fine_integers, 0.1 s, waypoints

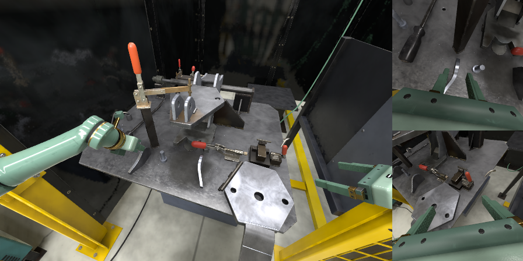R 521 -282 185, 54 56 -63, 72 -70 0, 110. L 493 375 116, 54 1 -84, 2 -100 0, 40. Base. Head 17 41. Camera 174 25 564, 72 22 -66, 30 -95 0
52117,-28225,18457,-23668,-9993,-11221,11000,49325,37547,11624,-30100,-300,-8733,3997,0,0,0,3014,7194

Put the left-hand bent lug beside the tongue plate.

52091,-28177,18413,-23666,-9995,-11222,11000,50280,37844,9624,-30100,-300,-8738,3997,6,-44,-3,2991,7200
